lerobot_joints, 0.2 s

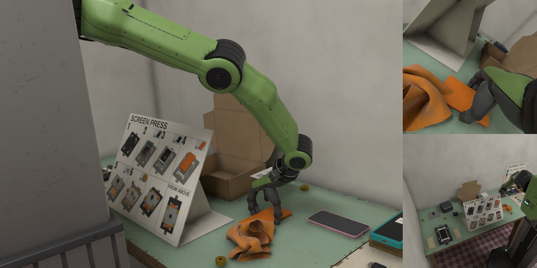R joints -55 47 41 53 45, -33 -565 15, 1 1 -100, 100 7 1, 65, tips 15 7 124, 23 87 126, 7 87 125, -10 41 59. Torso joints 806. Base. Camera -825 83 528, 83 -50 -26, -53 -84 -10
{"j1.pos": -55.3, "j2.pos": 47.4, "j3.pos": 41.5, "j4.pos": 52.6, "j5.pos": 44.5, "grip.pos": 68, "thumb_x.pos": 15.1, "thumb_y.pos": 7.2, "thumb_z.pos": 124.5, "index_x.pos": 23.5, "index_y.pos": 87.0, "index_z.pos": 125.7, "middle_x.pos": 6.8, "middle_y.pos": 87.3, "middle_z.pos": 125.4, "ring_x.pos": -10.0, "ring_y.pos": 41.4, "ring_z.pos": 58.6, "t1.pos": 806.0, "forward.pos": 0.0, "left.pos": 0.0, "turn_left.pos": 0.0}

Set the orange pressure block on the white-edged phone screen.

{"j1.pos": -55.1, "j2.pos": 48.3, "j3.pos": 40.0, "j4.pos": 53.3, "j5.pos": 45.0, "grip.pos": 52, "thumb_x.pos": 15.2, "thumb_y.pos": 12.3, "thumb_z.pos": 124.5, "index_x.pos": 24.0, "index_y.pos": 85.1, "index_z.pos": 125.8, "middle_x.pos": 6.6, "middle_y.pos": 84.5, "middle_z.pos": 125.4, "ring_x.pos": -10.0, "ring_y.pos": 41.4, "ring_z.pos": 58.5, "t1.pos": 803.5, "forward.pos": -0.1, "left.pos": 0.0, "turn_left.pos": 0.0}
